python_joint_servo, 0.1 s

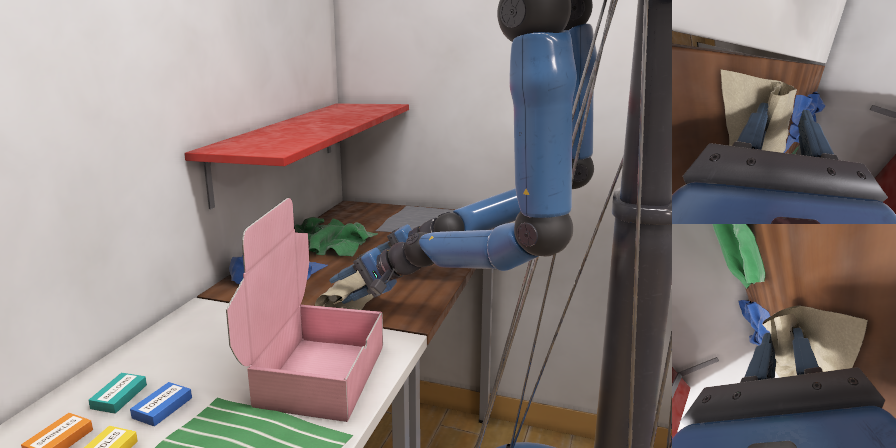R joints -26 -12 84 -62 -26 -18, 502 -105 39, 88 0 -47, -47 0 -88, 27. L joints -27 -12 87 -54 -31 -25, 500 107 46, 86 4 -51, 51 0 86, 45. Torso joints 776. Base. Camera -91 1332 642, 42 -86 -31, -90 -42 -5
right.servo_j([-0.458, -0.212, 1.470, -1.084, -0.460, -0.308])
right.gripper.move(0.027)
left.servo_j([-0.473, -0.213, 1.523, -0.949, -0.549, -0.436])
left.gripper.move(0.045)
torso.move(0.776)
base.move(0.000, 0.000, 0.000)

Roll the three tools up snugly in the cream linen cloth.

right.servo_j([-0.457, -0.213, 1.471, -1.084, -0.457, -0.307])
right.gripper.move(0.018)
left.servo_j([-0.441, -0.191, 1.583, -0.660, -0.650, -0.730])
left.gripper.move(0.059)
